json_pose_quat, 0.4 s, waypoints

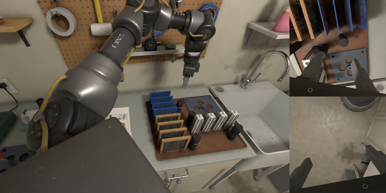R 340 -391 1238, 0 0 -100, 0 100 0, 110. L 598 398 1159, 0 0 -100, 78 63 0, 56. Base. Head 54 43. Camera 98 66 1586, 43 59 -68, 81 -59 0
{"right": {"position": [0.340, -0.391, 1.238], "rotation": [0.000, 0.000, -1.000, 0.000], "gripper": 0.110}, "left": {"position": [0.598, 0.398, 1.159], "rotation": [0.001, -0.433, -0.901, -0.001], "gripper": 0.056}, "base": [0.000, 0.000, 0.000], "head": [0.944, 0.755]}

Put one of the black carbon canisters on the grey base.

{"right": {"position": [0.341, -0.390, 1.238]}, "left": {"position": [0.614, 0.416, 1.048], "rotation": [-0.002, -0.420, -0.908, 0.000]}, "head": [0.942, 0.755]}
